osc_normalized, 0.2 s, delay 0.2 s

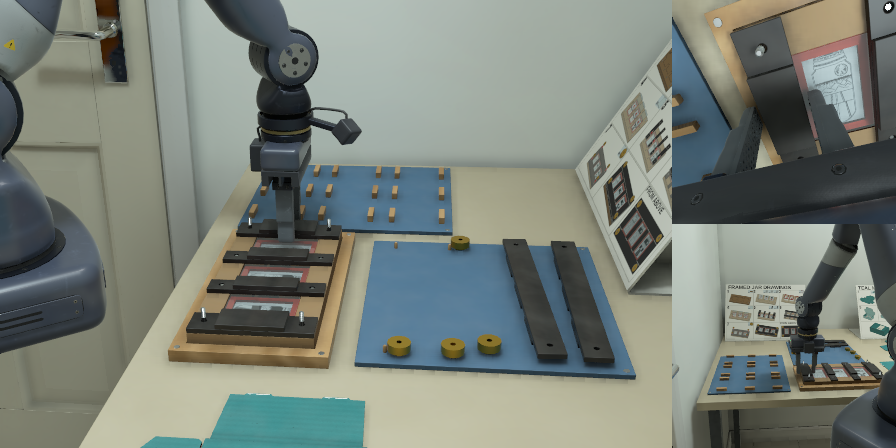R 422 -36 32, -1 0 -100, -60 -80 1, 43. Base. Camera -37 -962 480, 46 80 -40, 86 -50 -2

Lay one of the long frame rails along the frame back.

[0.024, -0.049, 0.107, 0.000, 0.000, 0.000, 0.23, 0.000, 0.000, 0.000]
